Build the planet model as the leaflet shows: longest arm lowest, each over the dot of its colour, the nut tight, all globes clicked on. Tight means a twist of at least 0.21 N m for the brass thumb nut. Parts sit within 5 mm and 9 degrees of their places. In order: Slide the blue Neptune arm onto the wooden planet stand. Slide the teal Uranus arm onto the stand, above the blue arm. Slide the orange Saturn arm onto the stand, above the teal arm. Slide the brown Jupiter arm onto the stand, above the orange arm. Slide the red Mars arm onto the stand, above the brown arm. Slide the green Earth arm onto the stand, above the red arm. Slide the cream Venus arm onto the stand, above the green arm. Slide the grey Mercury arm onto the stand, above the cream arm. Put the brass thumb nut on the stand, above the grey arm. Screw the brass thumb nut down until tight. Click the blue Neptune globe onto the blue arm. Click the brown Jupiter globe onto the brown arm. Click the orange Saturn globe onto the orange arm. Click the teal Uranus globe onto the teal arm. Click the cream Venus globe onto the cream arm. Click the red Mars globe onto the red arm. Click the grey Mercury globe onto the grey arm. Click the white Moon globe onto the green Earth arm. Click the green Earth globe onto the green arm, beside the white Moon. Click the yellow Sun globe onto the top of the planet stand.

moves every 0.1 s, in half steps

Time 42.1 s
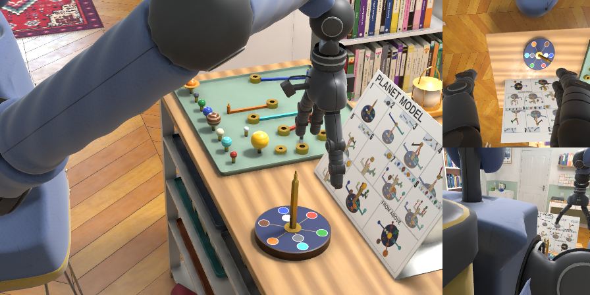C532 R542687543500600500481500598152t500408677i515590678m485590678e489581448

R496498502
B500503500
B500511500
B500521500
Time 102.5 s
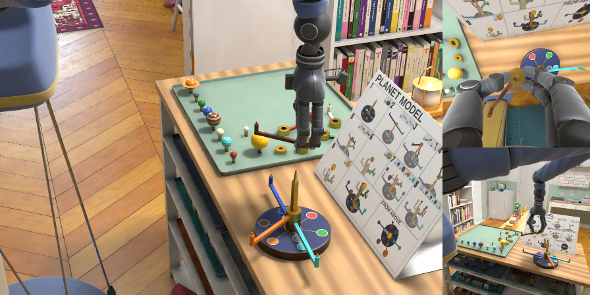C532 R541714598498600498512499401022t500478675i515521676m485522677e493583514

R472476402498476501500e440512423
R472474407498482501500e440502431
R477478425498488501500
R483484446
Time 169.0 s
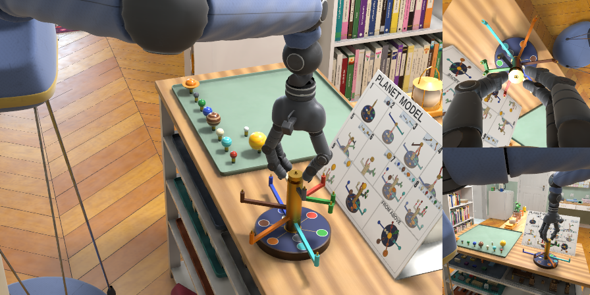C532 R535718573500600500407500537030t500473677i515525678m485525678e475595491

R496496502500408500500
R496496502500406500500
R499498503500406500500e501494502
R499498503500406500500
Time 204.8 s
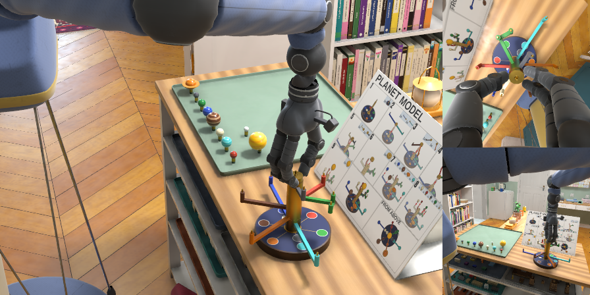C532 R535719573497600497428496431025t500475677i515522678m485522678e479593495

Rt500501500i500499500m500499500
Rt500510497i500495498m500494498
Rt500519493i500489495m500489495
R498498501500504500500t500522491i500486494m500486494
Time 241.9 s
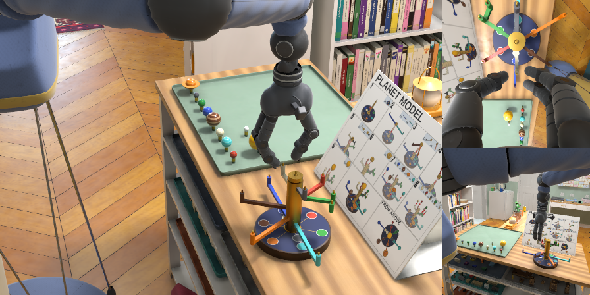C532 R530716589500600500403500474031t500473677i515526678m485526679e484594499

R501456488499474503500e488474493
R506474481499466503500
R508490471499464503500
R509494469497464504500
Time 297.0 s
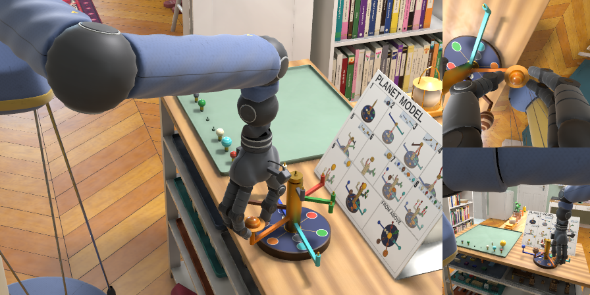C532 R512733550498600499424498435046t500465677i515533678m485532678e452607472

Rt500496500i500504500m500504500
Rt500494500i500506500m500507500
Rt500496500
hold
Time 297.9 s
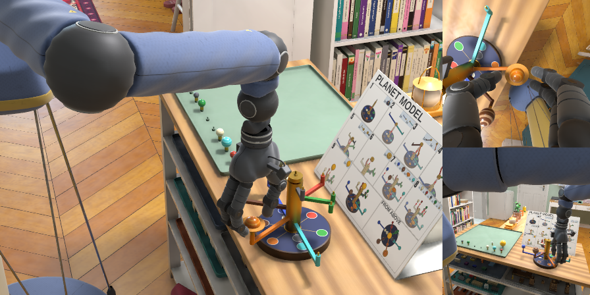C532 R512729550498600499424498435057t500460677i515539678m485540678e451606471

R496432515e492478497
R492430544
R491438573
R490458594
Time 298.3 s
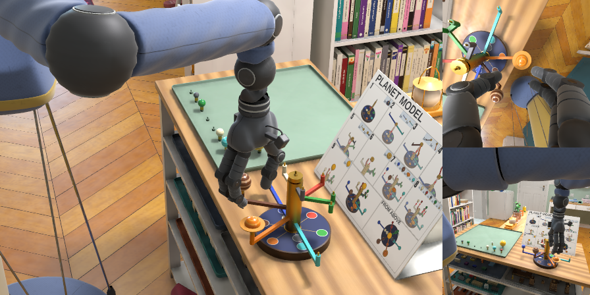C532 R511716558499600499424498435058t500460677i515539678m485540678e454600474

R490472603500500500500e566464548
R486484607e572468556
R485490605e572472561
R485494605e572478565
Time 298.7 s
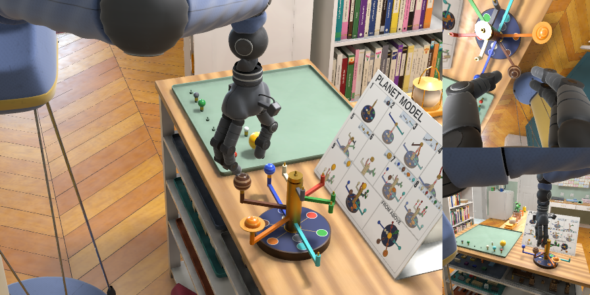C532 R508712580499600498424498435058t500459677i515539678m485540678e471592488

R485496605e571484568
R486498607e573484576
R488498608502500499500e568486576
R487498606e565492577
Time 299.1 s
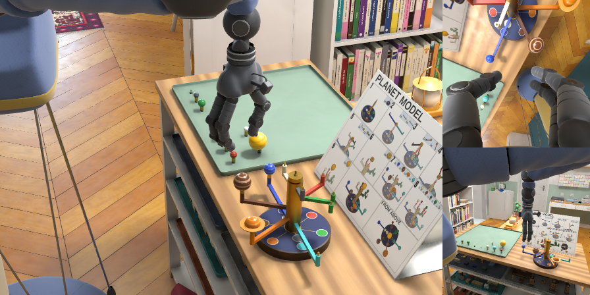C532 R505712603499600498424498435058t500459677i515539678m485540678e488587507

R486496607e562494581
R485496605502500499500e557492585
R485498605e554494587
R487502606e552498593
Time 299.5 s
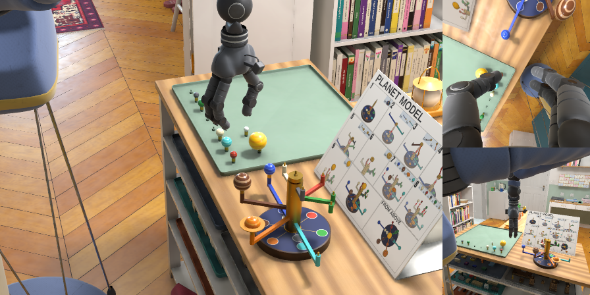C532 R502712626499600498424499435058t500459677i515539678m485540678e502585529

R487508606e549506592
R486518603504500498500e543512593
R486532598
R489552586
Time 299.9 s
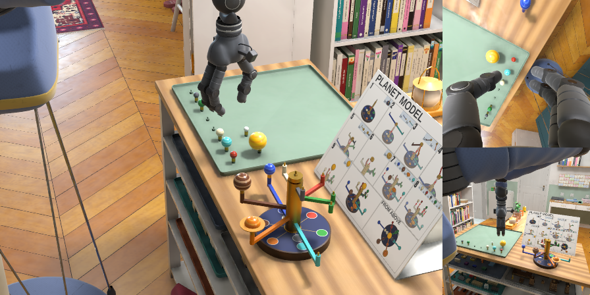C532 R500717648500600499424499435058t500459677i515539678m485540678e512586552

R490570570
R493582550
R495582531e519562535
R495566513e511548522
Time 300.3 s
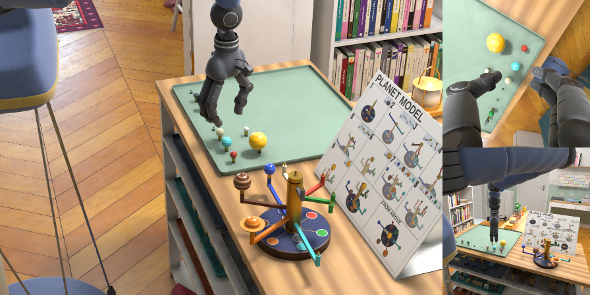C532 R498734660499600499424499435058t500459677i515539678m485540678e519599566

R495546504
R498522501
hold
hold
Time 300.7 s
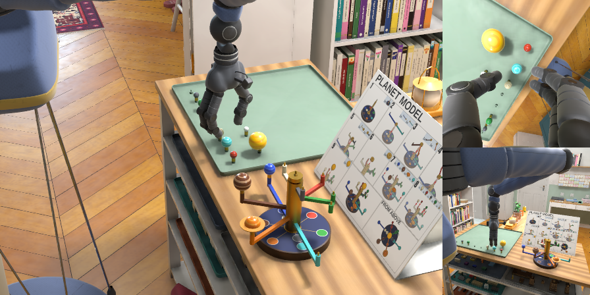C532 R498740660500600500424500435058t500459677i515539678m485540678e519604568

hold
R500508500t500508500i500491500m500491500
R501520497t500503499i500497499m500497499
R501534497t500512498i500491498m500491498
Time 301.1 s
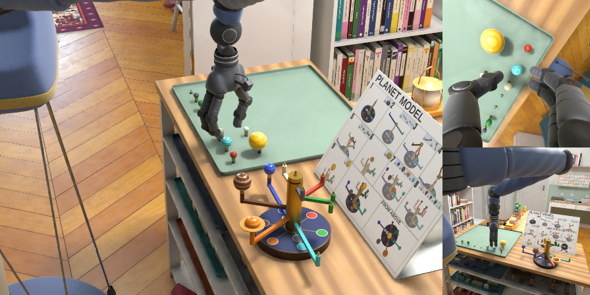C532 R498742660500600500424500435048t500464677i515534678m485535678e520606568

R500540500t500505500i500495500m500494500
R497534499m500496501
R498520501t500502501i500497501m500497501
Rt500507499i500495499m500495499
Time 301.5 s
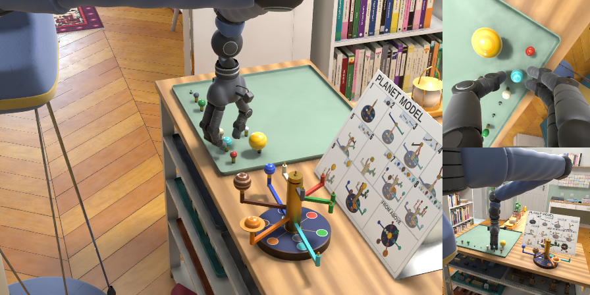C532 R499750660500600500424500435038t500469676i515530678m485530678e520611568

R496500502t500516495i500488496m500488496
Rt500499500i500499500m500499500
hold
Rt500497503i500502502m500501502
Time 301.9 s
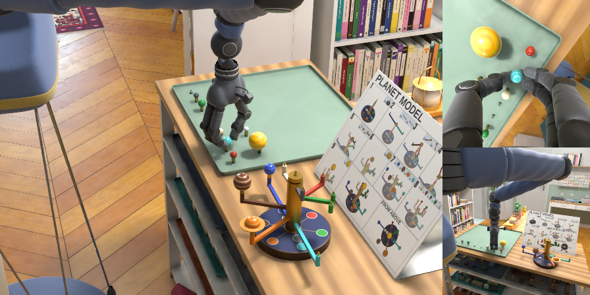C532 R499750660500600500424500435029t500474675i515525677m485525677e520612568

Ri500497501m500497501
Rm500495500
Rt500505500i500495500m500495500
Rt500505500i500495500m500495500
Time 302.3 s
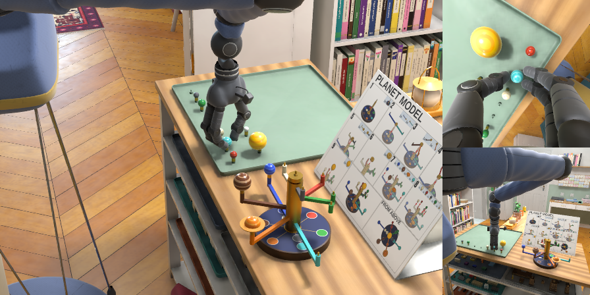C532 R499750660500600500424500435023t500477677i515522678m485522678e520612568

Rt500505500i500495500m500495500
Rt500501500i500495500m500499500
Rt500501500i500499500m500499500
Rt500505498i500498499m500496499
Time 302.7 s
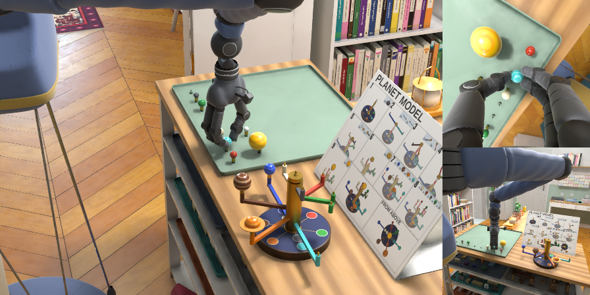C532 R499750660500600500424500435019t500478677i515518679m485520679e520612568

Rt500509497i500496498m500493498
Rm500494498
R498492501i500495498
R498486501m500493497
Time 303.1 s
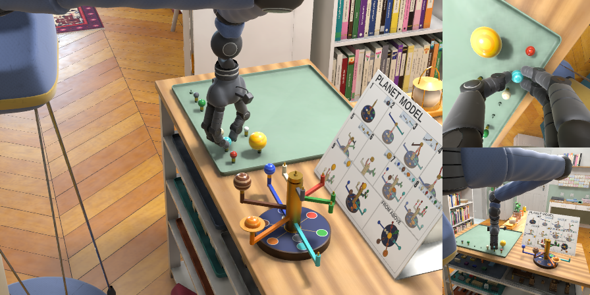C532 R499750660500600500424500435016t500480677i515518678m485520679e520611568

R498476501
R496470502m500493498
R499470503e497476499
R499474503
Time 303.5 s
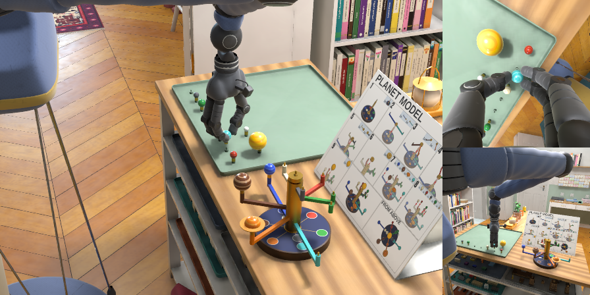C532 R499745660500600500424500435016t500480677i515518678m485519678e520607568

R496484502
hold
R498498501
hold
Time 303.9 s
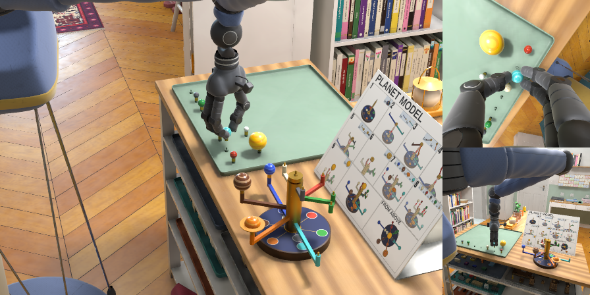C532 R499743660500600500424500435016t500480677i515518678m485519678e520606567

R498494501
R498480501
R497460499
R497432490
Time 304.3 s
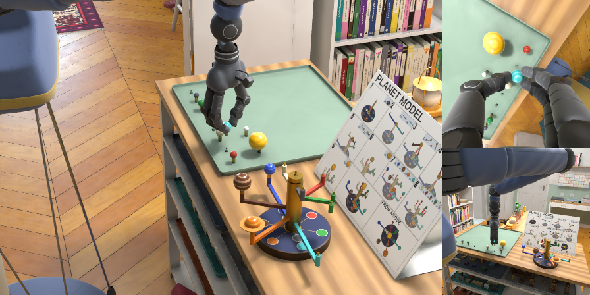C532 R499737659500600500424500435016t500480677i515518678m485519678e519603566

R498412479
R499406458t500508497e473434440
R499416438t500509496i500494498m500492497e465436419
R501430420t500510496m500491497
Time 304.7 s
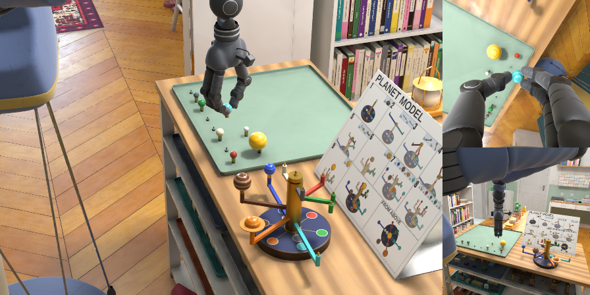C532 R499718648501600501424501435016t500481676i515518678m485519678e513589554

R500450404
R500470395
R501484393e443498383
R501492393e438504388
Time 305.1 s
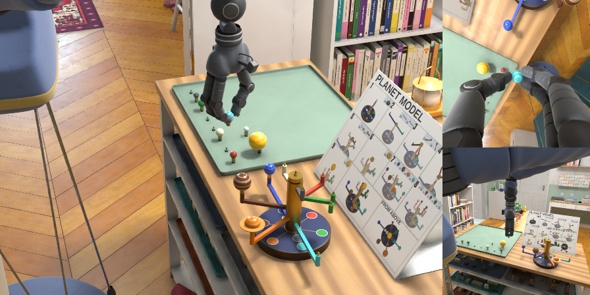C532 R500713625500600501424501435016t500481676i515518678m485519678e502586529

R499494394e433512386
R500498391e427520387
R500498391e420520392
R503498392e417522398
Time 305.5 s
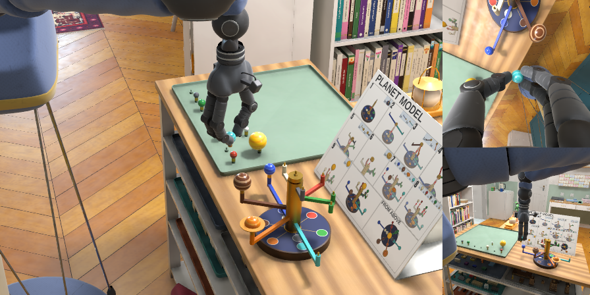C532 R501713601500600501424501435016t500481676i515518678m485519678e487589504

R509498391e412524403
R517498394e415528412
R522498396e418532424
R535496398e424528435
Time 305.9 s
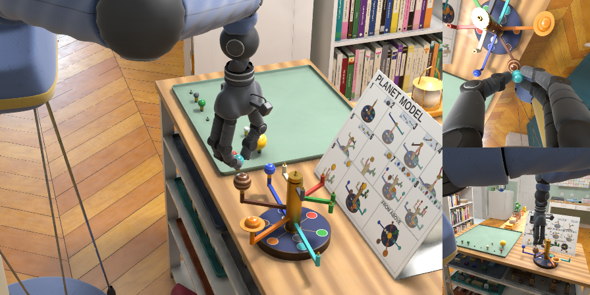C532 R506713578500600501424501435016t500481676i515518678m485519678e468594485

R544498403e435528449
R555498407e448522461
R563496416e463514474
R575498421497500499500e483510488
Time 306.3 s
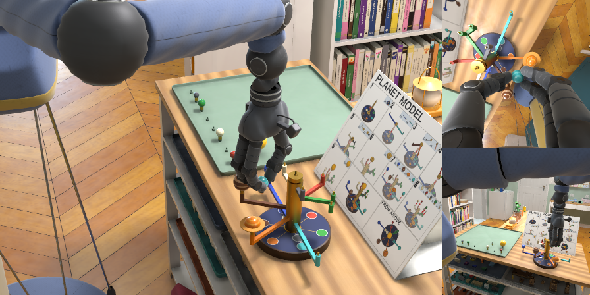C532 R519713558500600501424501435016t500481676i515518678m485519678e456598476

R580500427e496506495
R582508431e505506502
R579520435e516504510
R568540444
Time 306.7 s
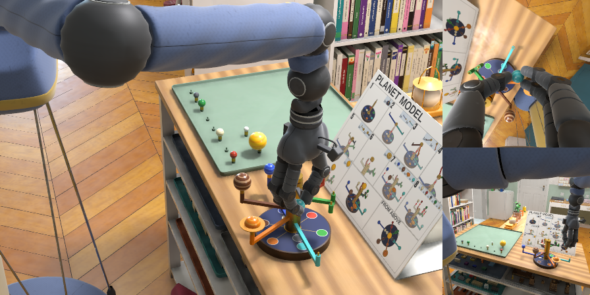C532 R537717543499600501424500435016t500481676i515518678m485519678e457599476

R557558457
R533558473
R515546490
R503524501
